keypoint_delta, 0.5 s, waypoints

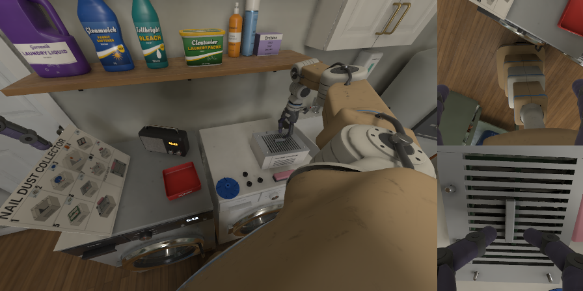R 333 484 587, 0 100 0, 19 0 -98, 28, tips 0 -22 146, 0 22 147. L -341 161 119, 0 100 0, 71 0 71, 126, tips 0 75 146, 0 -74 147. Base. Head -45 44. Camera 646, 0 70 72, 100 0 0

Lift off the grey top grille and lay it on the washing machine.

R498537497501500496500500505t500500500i500500500 L500500500 B500500500
